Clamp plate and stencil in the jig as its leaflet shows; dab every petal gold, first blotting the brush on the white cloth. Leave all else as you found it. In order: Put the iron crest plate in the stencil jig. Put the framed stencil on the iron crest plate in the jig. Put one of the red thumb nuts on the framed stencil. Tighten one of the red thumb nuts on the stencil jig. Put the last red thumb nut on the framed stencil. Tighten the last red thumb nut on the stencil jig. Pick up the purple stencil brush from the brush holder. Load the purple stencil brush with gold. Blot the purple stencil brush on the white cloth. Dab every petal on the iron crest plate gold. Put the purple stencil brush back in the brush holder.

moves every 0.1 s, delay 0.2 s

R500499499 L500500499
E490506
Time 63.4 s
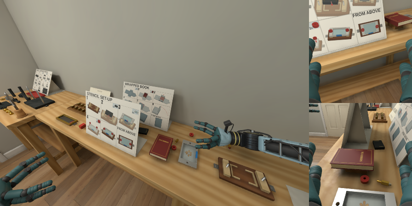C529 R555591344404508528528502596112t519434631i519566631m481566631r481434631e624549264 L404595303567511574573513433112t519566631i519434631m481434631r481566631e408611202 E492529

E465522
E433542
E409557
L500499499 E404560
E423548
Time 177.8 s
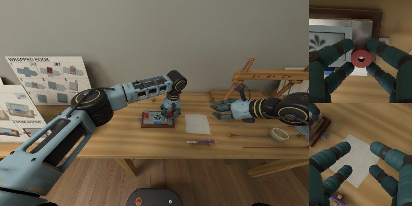C546 R574586329465571562587500549024t519480631i519520631m481520631r481480631e629551228 L523612341499600501600501505016t519516631i519483631m481484631r481516631e456556304 E500546

hold
L499500499500503499500t500495500i500505500m500505500r500496500
L499500499500506499500
L499500499500511500500t500495500m500505500r500496500
L499499499500518500500t500495500i500505500m500505500r500495500
L499499499500534500500t500495500i500505500m500505500
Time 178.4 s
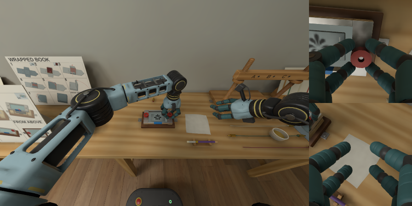C546 R574586329465571562587500549024t519480631i519520631m481520631r481480631e629551228 L523612341500600501600500505010t519513631i519486631m481486631r481514631e456556304 E500546

L499499499500550500500t500499500m500505500r500498500
L498499499500564500500i500505500m500506500r500501500e502497501
L498499499500571500500t500497498i500504498m500504498r500495498
L499499499500574501500t500491497i500510495m500510495r500488495
L499500498499575501500t500487494i500516491m500516491r500480491
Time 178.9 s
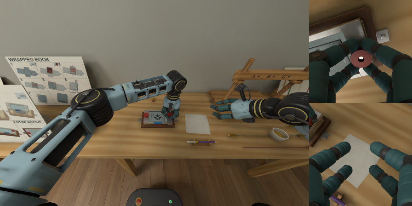C546 R574586329465571562587500549024t519480631i519520631m481520631r481480631e629551228 L523612341500600501592501461002t519509631i519491631m481492632r481512632e456556304 E500546

L499499498499575501500t499487494i500518490m500517490r500480490
L499499498499575500500m500516491e502498500
L499498498500575500500
L498498498500575500500
L498498498500575500500
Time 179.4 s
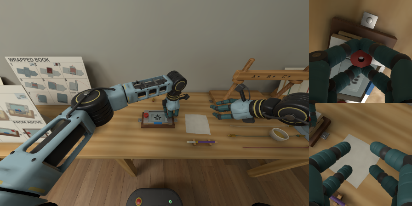C546 R574587329465571562587500549024t519480631i519520631m481520631r481480631e628551227 L523613341499600500520500402000t520503629i519494630m481497629r481505629e456556304 E500546

L498498499499575501500e502498499
L498497499499575501500
L498497499500575501500
L498497499500575500500e501497500
L498497499500575500500
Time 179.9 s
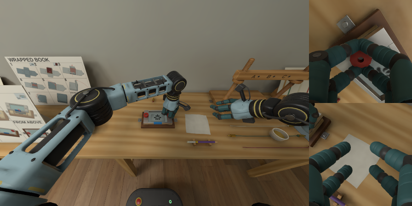C546 R574586329465571562587500549024t519480631i519520631m481520631r481480631e628551227 L523613341500600500430500428000t520502629i519494630m481497629r481505629e456555304 E500546

L498497499500575500500
L498497499500575501500
L498497499500575501500e504496500
L498497499500575501500
L498497499500575501500
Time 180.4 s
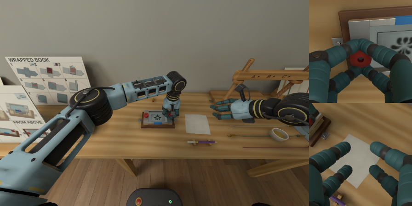C546 R574587329465571562587500549024t519480631i519520631m481520631r481480631e628551227 L523613341500600500402500518000t520502629i519494630m481497629r481505629e455555304 E500546

L498497499500575500500
L498497499500575500500
L497497499500575500500e502497501
L498497499500575501500
L498497499500575501500
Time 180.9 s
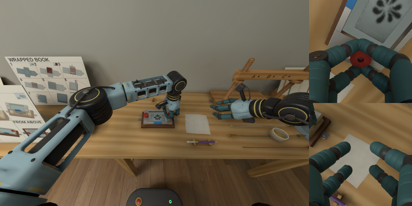C546 R574586329465571562587500549024t519480631i519520631m481520631r481480631e628551227 L524613341500600500460500592000t520502629i519494630m481497629r481505629e456554304 E500546

L498497500500575500500
L498497500500571500500
L498497500500553500500e500497499
hold
hold
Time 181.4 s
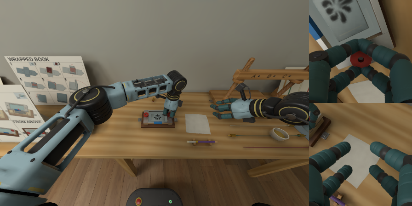C546 R574586329465571562587500549024t519480631i519520631m481520631r481480631e628551228 L524612341500600500553500585000t520502629i519494630m481498629r481505629e456554304 E500546

L498497500501505500500
hold
hold
hold
L498497500500501500500i500516492m500513493r500486493
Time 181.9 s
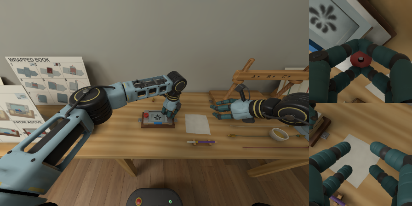C546 R574587329465571562587500549024t519480631i519520631m481520631r481480631e628551228 L524613341500600500574500567000t520502629i519494629m481498629r481505629e456554304 E500546

L498497500500503500500t499497498i500510495m500507496r500491496
L498498500500501500500t499507501i500498499m500496500r500502500
L498498500500495500500t499513502i500491501m500488502r500510501
L498498500501475500500t499513502i500489502m500487502r500511502
L498498500501453500500t499512502i500489502m500487502r500511502
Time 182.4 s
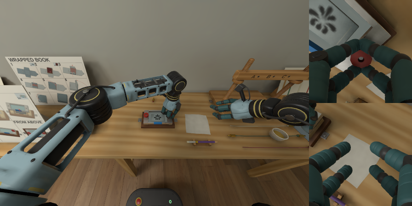C546 R574587329465571562587500549024t519480631i519520631m481520631r481480631e628551228 L523613341500600500576500565000t520506629i519493630m481495629r481507630e456554304 E500546

L498499500501436500500i500492501m500489502r500509502
L499500499501427499500t500501500i500498500m500495501r500503500e501499500
L500500499500424499500t500498500i500501500m500501500r500499500
L500499498500424499500
L499499499500423499500
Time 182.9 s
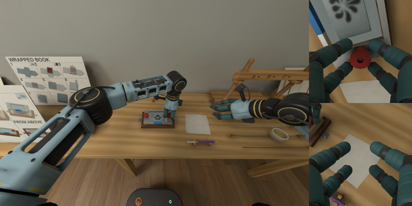C546 R574587329465571562587500549024t519480631i519520631m481520631r481480631e629551228 L523612341499600501521499598020t519518631i519482631m481481631r481518631e456554304 E500546

L499499499500423500500
L499499499501423500500e501500499
L499500499500423500500
L499500499501423499500
L499499499501423499500e501500500
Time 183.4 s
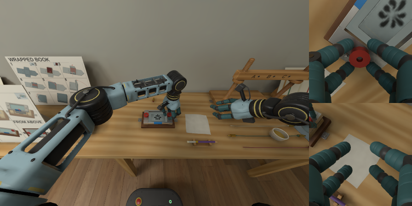C546 R574586329465571562587500549024t519480631i519520631m481520631r481480631e629551228 L523612341499600501429499571016t519516631i519484631m481484631r481516631e456554304 E500546

L499499499501423499500
L499499499500423499500
L499500499500423499500e500500499
L499500499500423499500
L499499499500423500500
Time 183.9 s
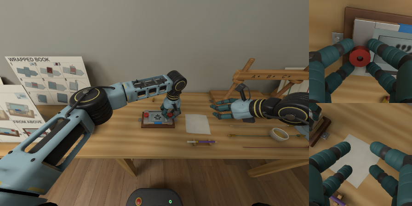C546 R574586329465571562587500549024t519480631i519520631m481520631r481480631e629551228 L524612341500600501402500478016t519516631i519484631m481484631r481516631e456554304 E500546

L499499499501423500500
L499499499501423500500e501502499
L498499499501423499500
L498499499501423499500e499501500
L499499499501423499500
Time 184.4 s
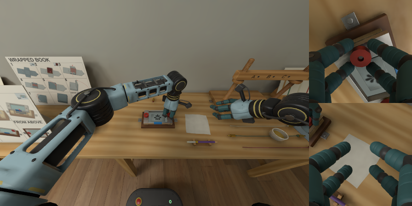C546 R574587329465571562587500549024t519480631i519520631m481520631r481480631e629551228 L524613341499600500466500406016t519516631i519484631m481484631r481516631e457555304 E500546

L499500498501423499500e500501500
L499500498501423499500
L499500498501423499500
L499499499500422499500e502500500
L499499499500422499500
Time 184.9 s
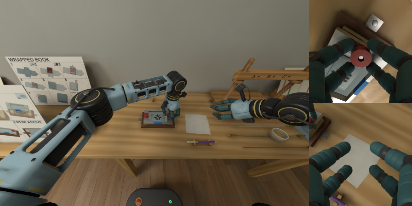C546 R574586329465571562587500549024t519480631i519520631m481520631r481480631e629551228 L523612341500600501561501421016t519516631i519484631m481484631r481516631e456556304 E500546

L499499499500426500500
L499500499500445500500
hold
hold
L499499499
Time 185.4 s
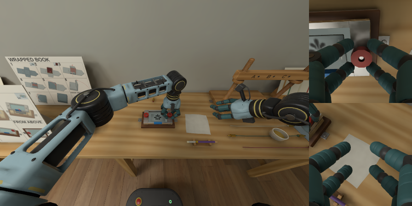C546 R574586329465571562587500549024t519480631i519520631m481520631r481480631e629551228 L523612341500600500600500500016t519516631i519484631m481484631r481516631e456556304 E500546

hold
hold
L499499499500503500500t500495500i500505500m500505500r500495500
L499499499500506500500
L499499499500511500500t500494500i500505500m500505500r500495500
L499499499500517500500t500500499i500506500m500505500r500494500
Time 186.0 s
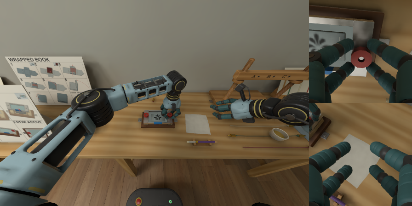C546 R574586329465571562587500549024t519480631i519520631m481520631r481480631e629551228 L523612341500600500600500507015t519515631i519485631m481484631r481516631e456557304 E500546

L499499499500534500500t500501500i500505500m500505500r500494500
L499500499500551500500i500505500m500505500r500494500e501496500
L499500499500564500500i500501500m500505500r500499499
L499500499500571500500t500497499i500506497m500505498r500493497
L499500499500573500500t500492497i500513494m500511494r500486493
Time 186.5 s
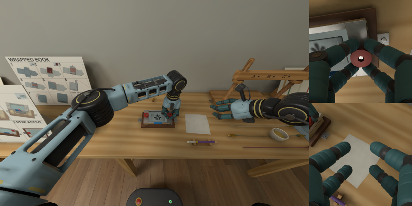C546 R574586329465571562587500549024t519480631i519520631m481520631r481480631e629551228 L523612341500600500597501477005t519512631i519491632m481491631r481510632e456556304 E500546

L499500499500575500500t500488495i500520490m500517490r500479490
L499499499500575500500t500489494i500520489m500517490r500479489e500497500
L499499498500575500500t500490495m500517491
L499499498500575501500i500519490
L498499498500575501500
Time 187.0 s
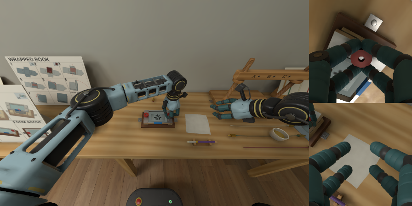C546 R574586329465571562587500549024t519480631i519520631m481520631r481480631e629551227 L524612341500600501539501408000t519508629i519494631m481495630r481507631e456556304 E500546

L498498498499575501500
L498498498499575501500e501497499
L498498498499575500500
L498498499500575500500
L498498499500575500500
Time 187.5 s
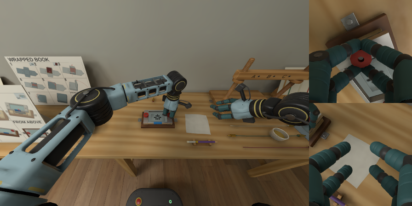C546 R574586329465571562587500549024t519480631i519520631m481520631r481480631e628551227 L523612341499600501445500416000t519506629i519494630m481495630r481507631e456555304 E500546

L498498499500575501500e501498499
L498498499500575501500t499495498i500515493m500512494r500485493
L498499499500575501500t499494498i500516492m500514493r500483492
L497499499500575501500t499493497i500517491m500515492r500482491
L497499499500575501500t499492496i500518490m500516491r500481490e502498500
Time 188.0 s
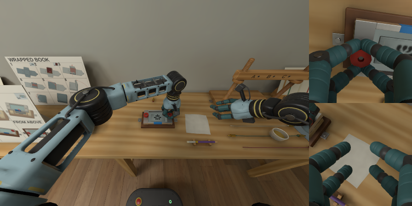C546 R574586329465571562587500549024t519480631i519520631m481520631r481480631e628551227 L524612341500600501400500498000t519507629i519494631m481495630r481507631e456555304 E500546

L498499499500575501500
L498499499500575501500
L498499499500575501500
L498498499499575501500t500495498i500515493m500514493r500483492e502498499
L498498499499575501500t500494497i500516491m500514492r500484491
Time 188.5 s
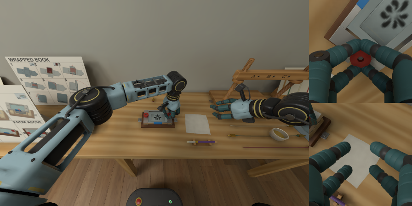C546 R574586329465571562587500549024t519480631i519520631m481520631r481480631e628551228 L523613341500600501442499582000t519505628i519495630m481495630r481507631e456554304 E500546

L497498500500575500500i500517490m500514492r500482490
L497498500500576500500t499494497i500518490
L498498500500572500500e502498500
L498498500500554500500
L498498500500533500500
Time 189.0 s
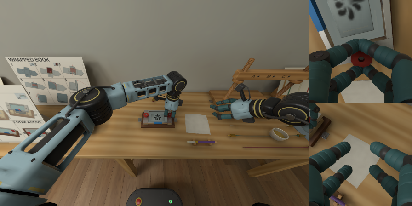C546 R574586329465571562587500549024t519480631i519520631m481520631r481480631e628551228 L523613341500600500535500594000t520503628i519494630m481499628r481507631e456554304 E500546

Li500521489
Lt498496498r500477488
hold
hold
L499498501501502500500t499496498m500511494r500477488
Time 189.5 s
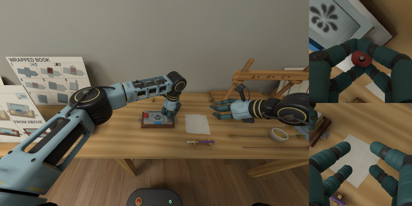C546 R574587329465571562587500549024t519480631i519520631m481520631r481480631e628551228 L523613341500600500574500567000t520502627i519492632m481500628r481510632e456554304 E500546

L499498501501503500500t499500500i500515492m500505497r500483492
L499498501501501500500t499508502i500502497m500493501r500496496
L499499501500495500500t499513504i500493499m500485503r500505499
L498499500500476500500t499513504i500493500m500483504r500506499
L497499500500455500500t499512503i500493500m500482504
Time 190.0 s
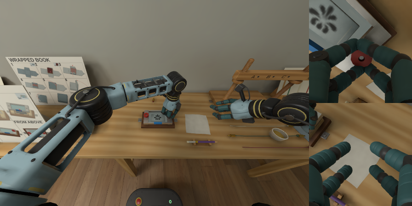C546 R574587329465571562587500549024t519480631i519520631m481520631r481480631e628551228 L524613341500600501575500566000t520503627i519491632m481500628r481510632e456554305 E500546

L497499499501438499500t499506501i500495500m500483503e501499501
L498499499501429499500t499501500i500498500m500488501
L500499499501426499500m500497500
L500499499500425500500i500501500m500501500
L500499499500425500500m500504500e503500499
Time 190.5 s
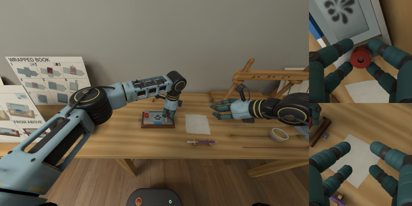C546 R574586329466571562587499549024t519480631i519520631m481520631r481480631e629551228 L523612341500600501532499595018t519517631i519483631m481480631r481516631e456554304 E500546

L499500499500428499500m500505500
L498500499500447499500
L498499499500468500500
L499499499500486500500
hold
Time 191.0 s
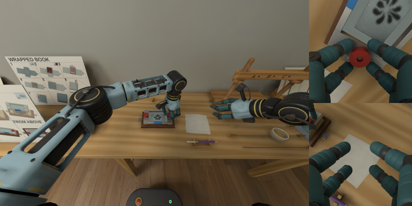C546 R574586329465571562587500549024t519480631i519520631m481520631r481480631e629551228 L523612341500600501443499582016t518516631i519484631m481483631r481516631e456554304 E500546

hold
hold
L499499498500503500500t500495500i500505500m500506500r500495500
L499499498500506500500
L499499499500511500500t500495500i500505500m500506500r500495500
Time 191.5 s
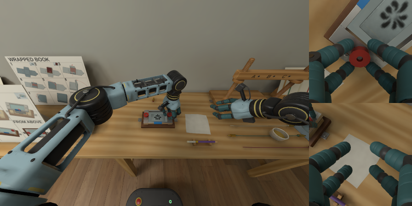C546 R574586329465571562587500549024t519480631i519520631m481520631r481480631e629551228 L523612341500600500433499575015t518515631i519485631m481484631r481515631e456554304 E500546

L499500499500517500500t500495500i500505500m500506500r500495500
L499500499500532500500t500495500i500505500m500501500r500495500
L498500499500547500500t500495500i500505500r500494500e500497500
L498500499500558500500t500501500i500503500r500496500
L499500499500564500500t500496497i500508496m500509496r500492496
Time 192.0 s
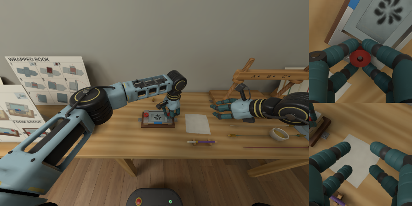C546 R574586329465571562587500549024t519480631i519520631m481520631r481480631e629551228 L524612341499600500451499587002t518508631i519490632m481490632r481510632e456554304 E500546

L499500498500567500500t500492495i500515492m500515493r500485492
L498500499500568500500t500487494i500521489m500521490r500479489
L498499499500568500500m500517491
L498498499500565501500m500515492e501497499
L498498500500549501500t498495497
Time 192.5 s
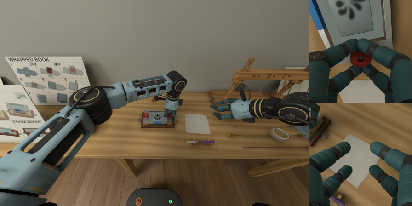C546 R574586329465571562587500549024t519480631i519520631m481520631r481480631e628551228 L524612341500600500531500595000t520502628i519491631m481499629r481507631e456554304 E500546

L498498500t498496498i500521489
Lr500478488
Lt498497499m500509495
hold
hold
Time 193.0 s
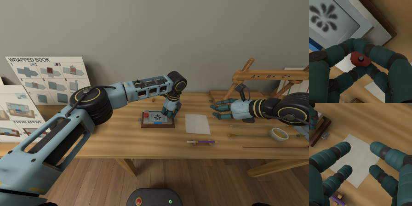C546 R574586329465571562587500549024t519480631i519520631m481520631r481480631e628551228 L524613341499600500573501568000t521497626i519490632m481503627r481511633e456554304 E500546

Lt499497498
Lt499503500i500516491m500502498r500483491
Lt499514503i500502496m500488502r500498496
L497498500500500499500t499521504i500492498m500478504r500507498
Lt499521505i500490500m500476505r500508499
Lt499517503i500491500m500474506
